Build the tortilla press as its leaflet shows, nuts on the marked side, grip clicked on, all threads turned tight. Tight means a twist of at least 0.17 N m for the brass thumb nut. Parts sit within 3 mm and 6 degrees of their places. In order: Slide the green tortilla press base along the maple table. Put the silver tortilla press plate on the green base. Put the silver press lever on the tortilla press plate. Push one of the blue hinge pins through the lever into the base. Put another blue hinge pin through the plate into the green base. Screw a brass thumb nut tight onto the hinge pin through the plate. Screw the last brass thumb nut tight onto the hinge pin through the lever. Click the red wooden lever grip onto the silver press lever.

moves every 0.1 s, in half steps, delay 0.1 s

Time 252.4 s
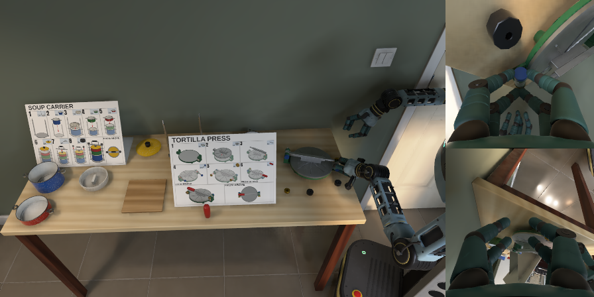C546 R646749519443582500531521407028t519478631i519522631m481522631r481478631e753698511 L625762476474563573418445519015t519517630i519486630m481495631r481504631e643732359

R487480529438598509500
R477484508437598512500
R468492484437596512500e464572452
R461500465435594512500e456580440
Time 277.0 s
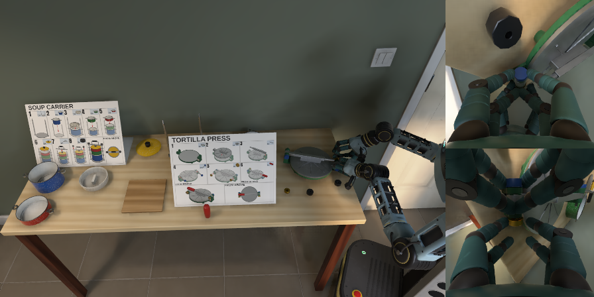C546 R627761492434574512428433518025t519476632i519518631m481518631r481482631e732730454 L625762476475563573418446519015t519517630i519486630m481495631r481504631e643732360

R537512490t500508498
R524528491t500504499
R503528497t500499500
R486526502
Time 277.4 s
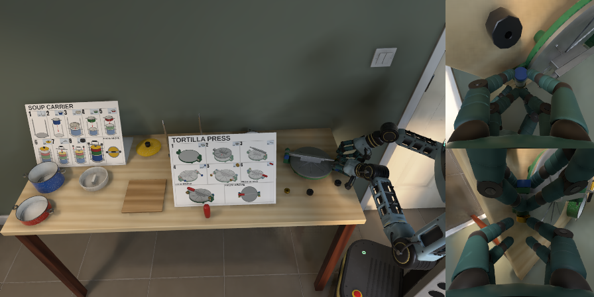C546 R631762491434574512428433518019t519484631i519519631m481518631r481482631e737728453 L625762476475563573418445519015t519517630i519486630m481495631r481504631e643732360

R476524505500500500500
R469514507
R469496507i500494499
R482480503i500492499
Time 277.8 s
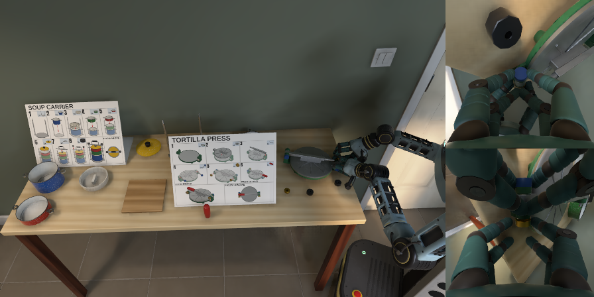C546 R627765492434574512428433518025t519482631i519523632m481518631r481482631e735729454 L625762476475563573418445519015t519517630i519486630m481495631r481504631e643732360

R501468498i500496499 Lt499474487i501538474
R513464494i500499500 Li501538474
R519466493t500505499i500501500 Li501538474
R529488492t500507499 Li501538474
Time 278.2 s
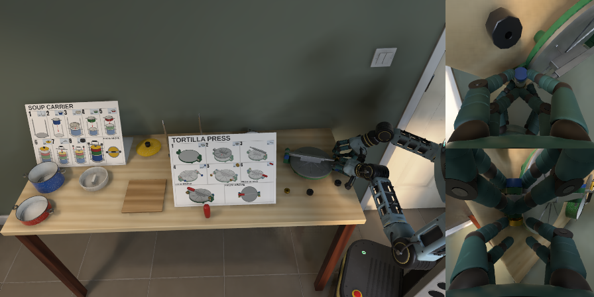C546 R627761492434574512428433518025t519476632i519517631m481518631r481482631e733730455 L625762476475563573418446519015t519517630i519486630m481495631r481504631e643732360

R537512490 Li501538474
R525528493t500504499e523488485 Li501538474
R503528497t500500499e502498491 Li501538474
R484526502t500499500 Li501538474
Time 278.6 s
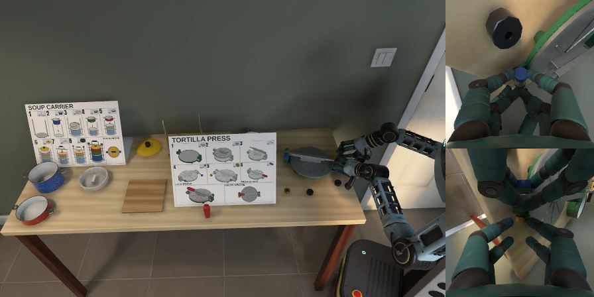C546 R631762491434574512428433518019t519483631i519519631m481518631r481482631e737728453 L625762476474563573418445519015t518517630i519486630m481495631r481504631e643732360

R476524505 Li501538474
R471512506t500499501 Li501538474
R471496506i500495500 Li501538474
R484480502i500493499 Li501538474
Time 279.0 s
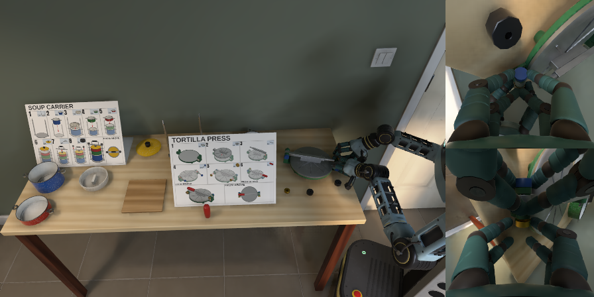C546 R627765492434574512428433518025t519482631i519523631m481518631r481482631e734729453 L625762476475563573418446519015t518517630i519486630m481495631r481504631e643732360

R501468498i500496500 Li501538474
R513464496i500499500 Li501538474
R519466495t500504498 Li501538474
R529488492t500506498i500501500 Li501538474
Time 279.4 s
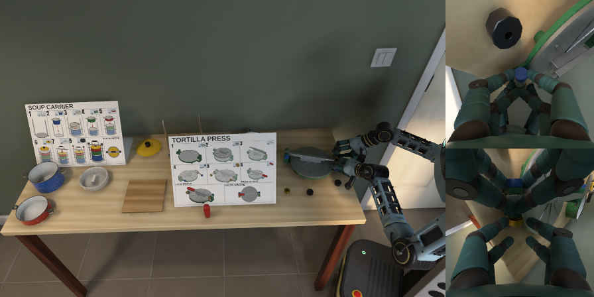C546 R627761492434574512428433518026t518476633i519518631m481518631r481482631e732730454 L625762476474563573418446519015t518517630i519486630m481495631r481504631e643732360

R535512490t500508497 Li501538474
R523528493t500504499 Li501538474
R504528499t500501500 Li501538474
R486526502t500498501 Li501538474
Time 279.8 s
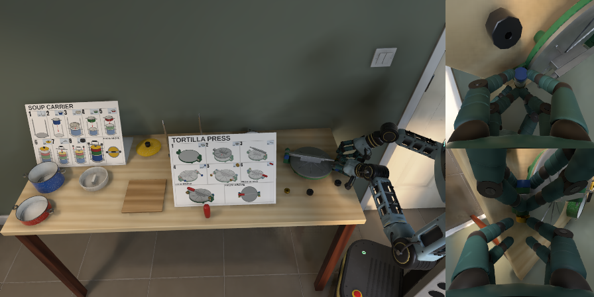C546 R631762491434574512428433518019t518483630i519519631m481518631r481482631e737728453 L625762476474563573418445519015t518517630i519486630m481495631r481504631e643732360

R476524505 Li501538474
R471512506 Li501538474
R469496507i500494499 Li501538474
R484478502i500493499 Li501538474
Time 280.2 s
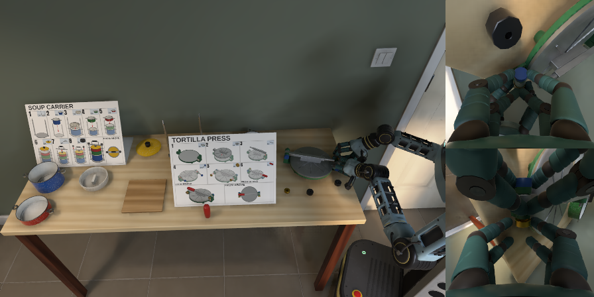C546 R627765492434574512428433518025t518481631i519522632m481518631r481482631e734729454 L625762476475563573418446519015t518517630i519486630m481495631r481504631e643732360

R501468498i500497499 Li501538474
R513464494 Li501538474
R517466493t500505499i500501500 Li501538474
R513472494t500508498 Li501538474
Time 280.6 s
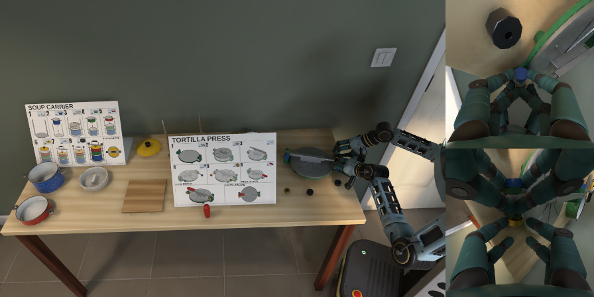C546 R627761492434574512428433518027t518475633i519518631m481518631r481482631e733730454 L625762476475563573418446519015t518517630i519486630m481495631r481504631e643732360

Rt500509498 Li501538474
Rt500507498 Li501538474
Li501538474
Li501538474
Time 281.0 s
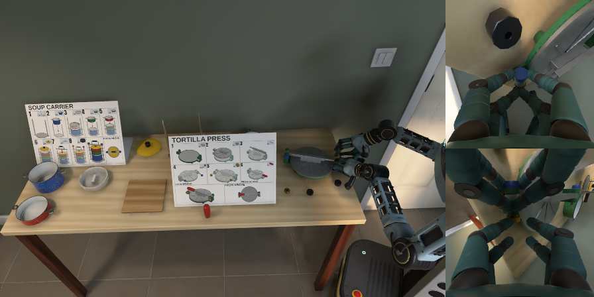C546 R628759491434574512428433518020t518483631i519518631m481518631r481482631e734729454 L625762476475563573418446519015t518517630i519486630m481495631r481504631e643732360

Li501538474
R502500499t500500499i500502500m500502500r500498500 Li501538474
R506502498502500506500t500499500 Li501538474
R510506497503500512500t500498500m500502500 Li501538474
R513514494505500519500 Li501538474
R515520494507500525500t500497501 Li501538474
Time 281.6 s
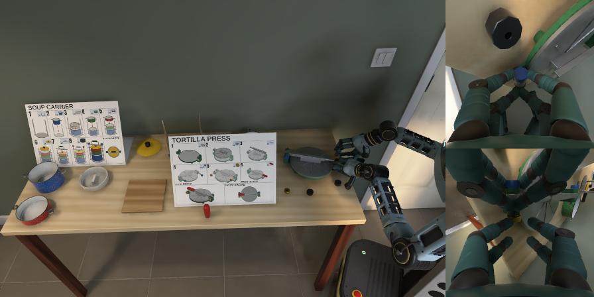C546 R629759491432572513430430517022t519482630i519520631m481520631r481480631e735729454 L625762476475563573418446519015t518517630i519486630m481495631r481504631e643732360

R505524496508500527500 Li501538474
R496524499507500523500 Li501538474
R488520501 Li501538474
R488514501502500508500 Li501538474
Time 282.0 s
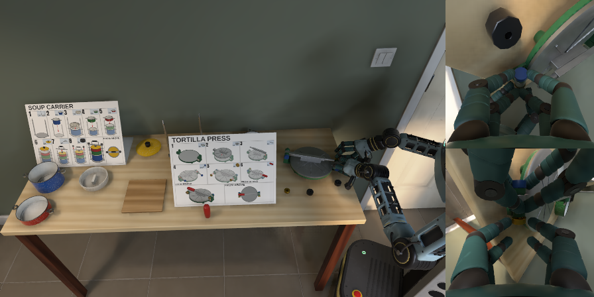C546 R629763491423562515440421515024t519480631i519520631m481520631r481480631e742726453 L625762476475563573418446519015t518517630i519486630m481495631r481504631e643732360

R492508500 Li501538474
Li501538474
Li501538474
Li501538474
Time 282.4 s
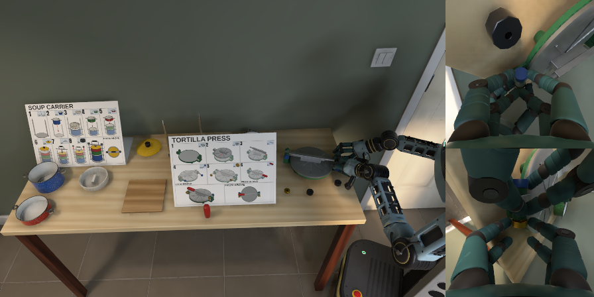C546 R627764491421560515442420514024t519480631i519520631m481520631r481480631e741726454 L625762476475563573418446519015t518517630i519486630m481495631r481504631e643732360

Li501538474
Li501538474
Rt500505500i500496500m500495500r500505500 Li501538474
Li501538474
Rt500505500i500496500r500505500 Li501538474
R502498499499500498500t500505498i500493498m500494498r500507498 Li501538474
Rt500514493i500478490m500480490r500521490 Li501538474
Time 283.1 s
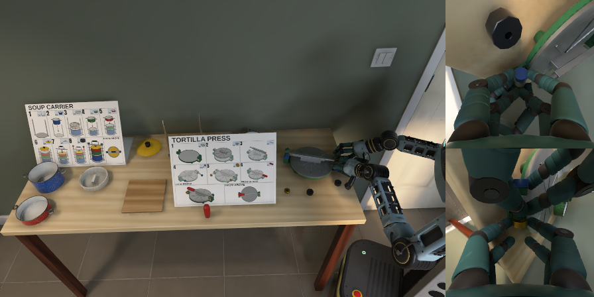C546 R627764491422560515442420514020t518483632i519519631m481516631r481484631e741726454 L625762476475563573418446519015t518517630i519486630m481495631r481504631e643732360

R500498500499500496500t500522488i500466481m500470482r500531481 Li501538474
R499498498499500496500t500520491i500470484m500477487r500523486 Li501538474
R499496498497500490500i500470485m500483491r500517490 Li501538474
R499496498496500485500r500516491e474510491 Li501538474
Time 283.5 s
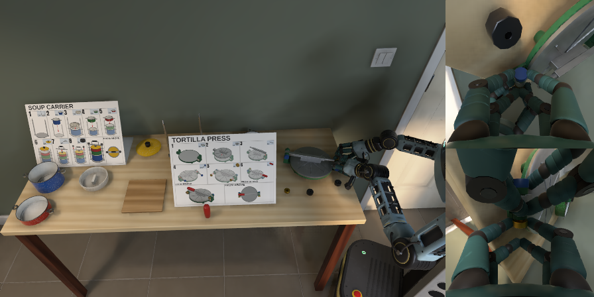C546 R627764491423562515440421515017t519484630i519517630m481506626r481495626e740727454 L625762476475563573418446519015t518517630i519486630m481495631r481504631e643732360

R499494498492500473500i500471485 Li501538474
R498494499492500463500t500519492i500472486m500484491r500516491 Li501538474
R498494499490500457500t500518493i500473487m500485492r500515492 Li501538474
R498494499489500453500m500486492 Li501538474
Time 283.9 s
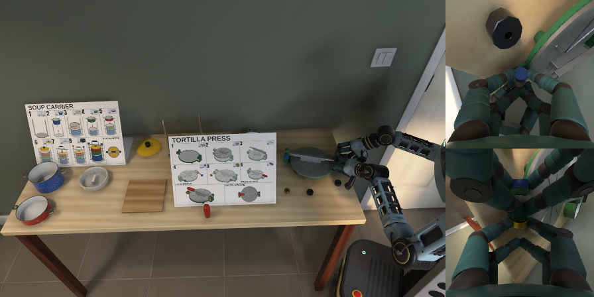C546 R627764492433573512429431517017t518484630i519517630m481505627r481495627e735729453 L625762476475563573418446519015t518517630i519486630m481495631r481504631e643732360

R498496499489500453500t500518493i500474488m500486493r500514492
R498496501489502453500t500517493i500475488m500487493r500514493
R498496501490502459500t500516493i500476489m500488494r500512493
R498496501492502465500i500477490m500489494r500512494
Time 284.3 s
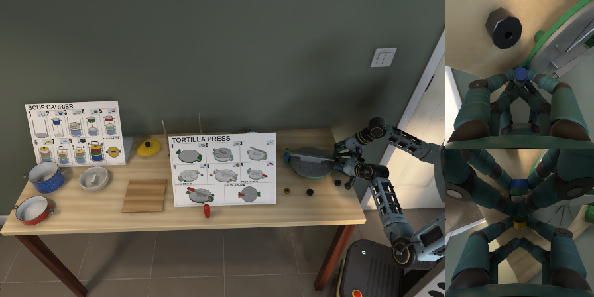C546 R627764492452587508415452521017t518484631i519517630m481506627r481495627e723733457 L625762476475563573418446519015t518517630i519486630m481495631r481504631e643732360

Rt500515494i500478490m500490495r500511494
R501498498496500487500i500478491
Ri500479491r500510495
hold
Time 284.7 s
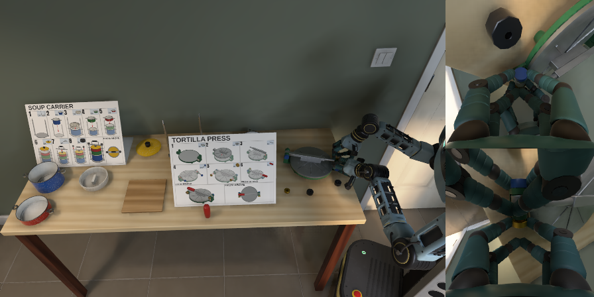C546 R627764492463593505410463522017t518483631i519517630m481506627r481495627e715734460 L625762476475563573418446519015t518517630i519486630m481495631r481504631e643732360

Rt500515494
Rm500491495
Rt500511496i500484494m500493497r500507496
Rt500504499i500495498m500498499r500503499
R502498499t500499500i500501500m500501500r500499500
Rt500497500i500503500m500503500r500497500
Rt500497500i500503500m500503500r500497500
hold
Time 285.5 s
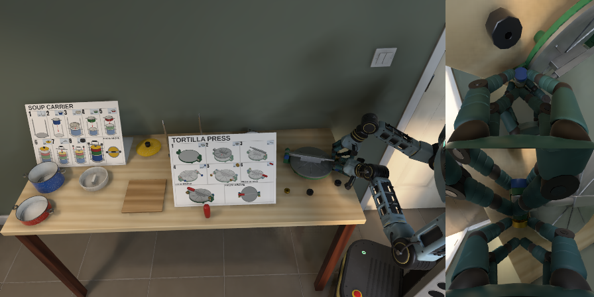C546 R627764492464593505409464522022t518481631i519519631m481508627r481492628e714734460 L625762476475563573418446519015t518517630i519486630m481495631r481504631e643732360

hold
R501498498i500499500m500507502r500493502
R501498498501500502500m500509503r500491503
R501500498502500508500i500499501m500509503r500491503
R503500497505500517500m500506502r500493502
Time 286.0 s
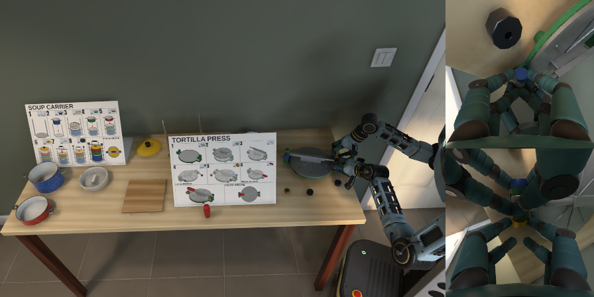C546 R627764492464593505410464522024t518480631i519520630m481515629r481485630e714734460 L625762476475563573418446519015t518517630i519486630m481495631r481504631e643732360

R503502497508500529500i500501500m500504501
R503502497509500539500
R506504498511500547500
R506502498512500549500r500499500
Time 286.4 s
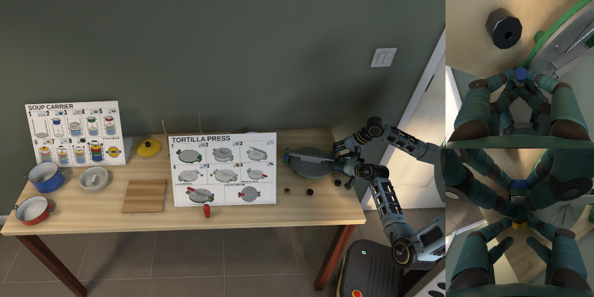C546 R627764491450586508416450521025t518480631i519521631m481520631r481480631e721733457 L625762476475563573418446519015t518517630i519486630m481495631r481504631e643732360

R506502498514500550500
R506500498512500551500
R506500498511500545500
R506500498508500535500
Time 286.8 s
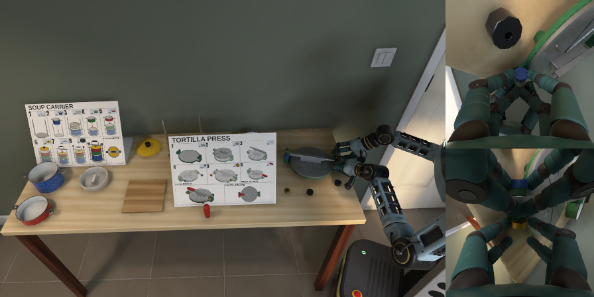C546 R627764491430570513432428517025t518480631i519521631m481520631r481480631e734729454 L625762476475563573418446519015t518517630i519486630m481495631r481504631e643732360

R504500499507502523500
hold
hold
hold
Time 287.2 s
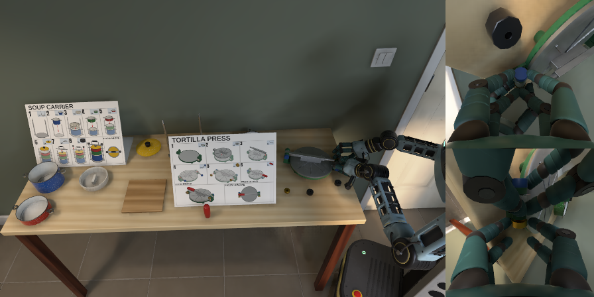C546 R627764492422560515442420515025t518480631i519521631m481520631r481480631e740727453 L625762476475563573418446519015t518517630i519486630m481495631r481504631e643732360

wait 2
Rt500505500i500496500m500496500r500504500
R501498498499500498500
Rt500505500m500496500r500504500
Rt500500499i500501500m500496500r500504500
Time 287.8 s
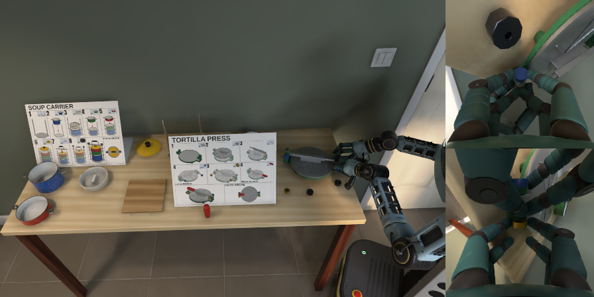C546 R627764492422560516442420515021t518482632i519519631m481517631r481482631e741726453 L625762476475563573418446519015t518517630i519486630m481495631r481504631e643732360

R501498498499500498500m500496500r500504500
R501498498499500496500t500512496i500484495m500486495r500514495
R501498498497500490500t500523490i500469485m500473485r500527485
R499496498495500483500t500524489i500467483m500472483r500528483e474510495
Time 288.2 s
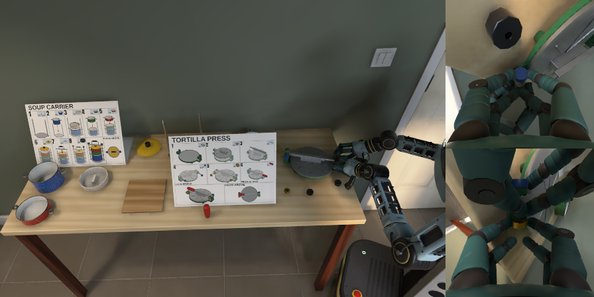C546 R627764491423561515440421515019t518483631i519518631m481509629r481490629e740727453 L625762476475563573418446519015t518517630i519486630m481495631r481504631e643732360

R499496498494498473500t500520490i500471485m500483489r500518489
R499494498492498463500t500520491i500471485
R500492500490500457500t500521491i500470484m500482489r500519489
R500492500487500454500t500522489i500468482m500480487r500521487
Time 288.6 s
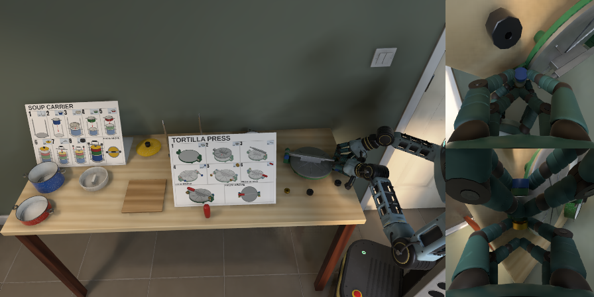C546 R627765492433573513429431517016t518485630i519517630m481505627r481495627e735729453 L625762476475564573418446519015t518517630i519486630m481495631r481504631e643732360

R502490499487500454500
R502490499489500453500i500470483r500520487e412520527
R502492499490500459500t500521490i500471485m500482489r500519489
R502494499492500465500
